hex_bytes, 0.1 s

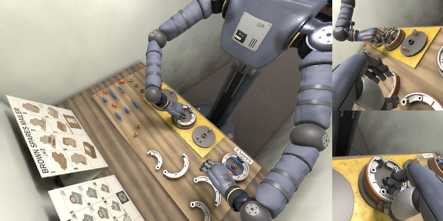R 73 734 468, 3 99 11, 100 -3 -8, 18, tips 15 29 124, 23 62 126, 6 62 125, -10 43 56, -22 42 51. L 203 657 134, -17 97 17, 24 21 -95, 40, tips 15 -19 124, 21 -74 125, 4 -74 125, -12 -75 122, -27 -77 109. Base. Camera 800, 3 83 55, 100 -3 0

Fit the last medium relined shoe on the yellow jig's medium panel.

7FD80081D800800800F7F800800800800800800800800800800800800800800800800800800800800800947800800800800800800800800800800800800800800800800800800
